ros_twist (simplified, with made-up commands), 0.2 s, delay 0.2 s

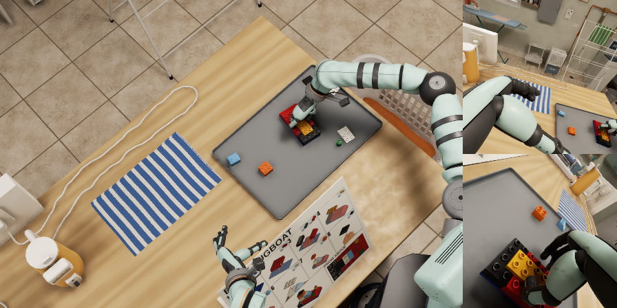R 545 -420 45, -1 0 -100, 61 80 0, 19, tips 15 19 94, 13 66 96, 5 36 63. L 550 42 360, -15 -84 -53, -98 6 19, 81, tips 13 10 103, 18 -89 104, 3 -90 105. Base. Camera 355 363 1701, 20 -35 -92, -94 -34 -8

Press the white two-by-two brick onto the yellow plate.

right_twist: {linear: {x: -0.006, y: 0.000, z: 0.004}, angular: {x: 0.00, y: 0.00, z: 0.00}}
right_gripper: {position: 0.008}
right_thumb: {thumb_x: -0.005, thumb_y: 0.014, thumb_z: -0.007}
right_index: {index_x: -0.001, index_y: -0.009, index_z: -0.006}
right_middle: {middle_x: 0.000, middle_y: 0.000, middle_z: 0.000}
left_twist: {linear: {x: -0.004, y: 0.002, z: 0.002}, angular: {x: 0.00, y: 0.00, z: 0.00}}
left_gripper: {position: 0.081}
left_thumb: {thumb_x: 0.000, thumb_y: 0.000, thumb_z: 0.000}
left_index: {index_x: 0.000, index_y: 0.000, index_z: 0.000}
left_middle: {middle_x: 0.000, middle_y: 0.000, middle_z: 0.000}
cmd_vel: {linear: {x: 0.000, y: 0.000}, angular: {z: 0.00}}
